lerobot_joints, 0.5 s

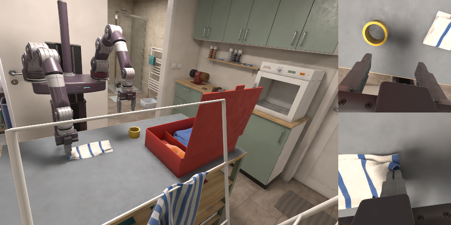R joints -8 62 18 73 0 27 8, 516 -122 861, 1 0 -100, 0 -100 0, 2. L joints 4 30 17 96 0 37 -4, 468 214 1040, -1 0 -100, 1 -100 0, 80. Torso joints 819. Base. Camera 1373 -227 1462, -70 61 -38, 61 78 13
{"right_j1.pos": -8.3, "right_j2.pos": 61.7, "right_j3.pos": 18.4, "right_j4.pos": 72.6, "right_j5.pos": 0.3, "right_j6.pos": 26.8, "right_j7.pos": 8.3, "right_grip.pos": 2, "left_j1.pos": 3.6, "left_j2.pos": 30.1, "left_j3.pos": 17.1, "left_j4.pos": 96.4, "left_j5.pos": 0.4, "left_j6.pos": 36.8, "left_j7.pos": -3.6, "left_grip.pos": 85, "t1.pos": 818.8, "forward.pos": 0.0, "left.pos": 0.0, "turn_left.pos": 0.0}

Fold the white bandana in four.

{"right_j1.pos": -7.9, "right_j2.pos": 63.6, "right_j3.pos": 17.0, "right_j4.pos": 70.1, "right_j5.pos": 0.2, "right_j6.pos": 29.0, "right_j7.pos": 8.0, "right_grip.pos": 17, "left_j1.pos": 3.5, "left_j2.pos": 30.1, "left_j3.pos": 17.1, "left_j4.pos": 96.4, "left_j5.pos": 0.4, "left_j6.pos": 36.8, "left_j7.pos": -3.6, "left_grip.pos": 85, "t1.pos": 818.8, "forward.pos": 0.0, "left.pos": 0.1, "turn_left.pos": 0.0}
